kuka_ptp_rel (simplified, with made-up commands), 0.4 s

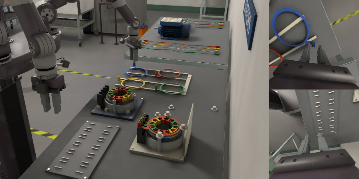R joints 25 20 25 101 0 34 65, 397 -341 190, 0 0 -100, 100 0 0, 30. L joints 42 56 19 68 0 36 6, 420 516 54, 0 0 -100, -75 67 0, 26. Torso joints 817. Base. Camera 911 -1053 687, -26 85 -46, 96 29 -1

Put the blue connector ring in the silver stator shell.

R: PTP_REL {A1 -0.02, A2 0.00, A3 0.08, A4 0.08, A5 -0.02, A6 -0.15, A7 0.04}
L: PTP_REL {A1 -0.15, A2 1.58, A3 -0.01, A4 -1.08, A5 0.00, A6 -0.49, A7 0.15}
